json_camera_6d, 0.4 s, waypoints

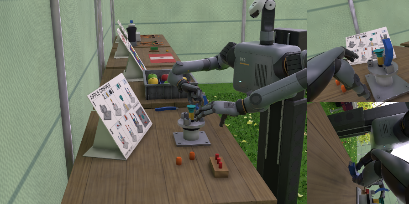R 231 19 1972, 5 88 -47, 93 -21 -30, 2, tips 16 32 124, 24 57 125, 6 45 65, -13 41 58. L 234 71 1542, -44 63 64, 89 39 23, 96, tips 17 13 122, 29 -106 123, 6 -107 125, -18 -107 121. Base. Camera 1510, -2 -96 -29
{"right": {"position": [0.231, 0.019, 1.972], "rotation": [0.358, 0.428, 0.830, 0.933, -0.207, -0.296], "gripper": 0.002, "thumb": [0.016, 0.032, 0.124], "index": [0.024, 0.057, 0.125], "middle": [0.006, 0.045, 0.065], "ring": [-0.013, 0.041, 0.058]}, "left": {"position": [0.234, 0.071, 1.542], "rotation": [0.099, -0.670, 0.735, 0.892, 0.388, 0.233], "gripper": 0.096, "thumb": [0.017, 0.013, 0.122], "index": [0.029, -0.106, 0.123], "middle": [0.006, -0.107, 0.125], "ring": [-0.018, -0.107, 0.121]}, "base": [0.000, 0.000, 0.000]}

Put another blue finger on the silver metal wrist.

{"right": {"position": [0.223, 0.001, 1.946], "rotation": [0.415, 0.381, 0.826, 0.904, -0.272, -0.329], "gripper": 0.000, "thumb": [0.018, 0.039, 0.122], "index": [0.024, 0.049, 0.123], "middle": [0.006, 0.045, 0.065], "ring": [-0.013, 0.041, 0.058]}, "left": {"position": [0.234, 0.071, 1.542], "rotation": [0.099, -0.670, 0.735, 0.892, 0.388, 0.234], "gripper": 0.096, "thumb": [0.017, 0.013, 0.122], "index": [0.029, -0.106, 0.123], "middle": [0.006, -0.107, 0.125], "ring": [-0.018, -0.107, 0.121]}, "base": [0.000, 0.000, 0.000]}
